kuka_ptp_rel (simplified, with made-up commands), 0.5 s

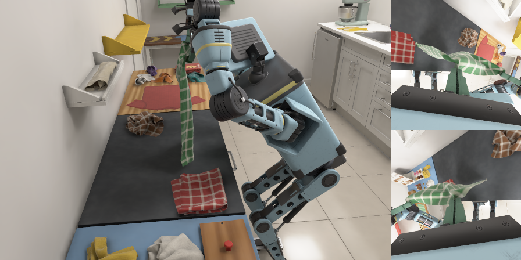R joints 161 32 -61 80 121 -106 73, 431 -130 1299, 23 49 -84, 2 -87 -50, 2. L joints 154 29 -49 82 -66 111 -101, 429 132 1295, 24 -50 -83, 0 -86 52, 2. Torso joints 305. Base. Camera 478 1302 1600, -4 -88 -46, -100 6 -4

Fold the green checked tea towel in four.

R: GRIP(0.0)
L: GRIP(0.0)
